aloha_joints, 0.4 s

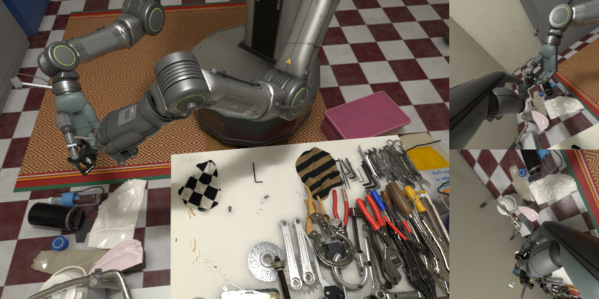R joints 34 -3 75 38 -69 124, 776 22 246, 47 88 1, 11 -5 -99, 2, tips 18 45 147, 25 65 149, 5 63 149, -15 61 144, -33 62 130. L joints 34 11 101 36 -94 -21, 687 154 301, 7 -6 -100, -71 70 -10, 0, tips 39 -93 112, 34 -131 145, 6 -48 76, -12 -45 70, -26 -45 65. Torso joints 392. Camera 807 519 830, -40 -34 -85, -64 77 -1
[0.602, 0.194, 1.755, 0.632, -1.639, -0.374, 0.00, 0.039, -0.093, 0.112, 0.034, -0.131, 0.145, 0.006, -0.048, 0.076, -0.012, -0.045, 0.070, -0.026, -0.045, 0.065, 0.585, -0.059, 1.314, 0.660, -1.197, 2.163, 0.01, 0.018, 0.045, 0.147, 0.025, 0.065, 0.149, 0.005, 0.063, 0.149, -0.015, 0.061, 0.144, -0.033, 0.062, 0.130, 0.392]

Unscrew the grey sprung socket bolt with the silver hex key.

[0.577, 0.049, 1.846, 0.496, -1.723, -0.368, 0.00, 0.040, -0.093, 0.112, 0.034, -0.131, 0.144, 0.006, -0.048, 0.076, -0.012, -0.045, 0.070, -0.026, -0.045, 0.065, 0.586, -0.059, 1.313, 0.661, -1.197, 2.166, 0.00, 0.020, 0.080, 0.131, 0.023, 0.041, 0.138, 0.006, 0.053, 0.144, -0.015, 0.057, 0.142, -0.033, 0.062, 0.130, 0.392]
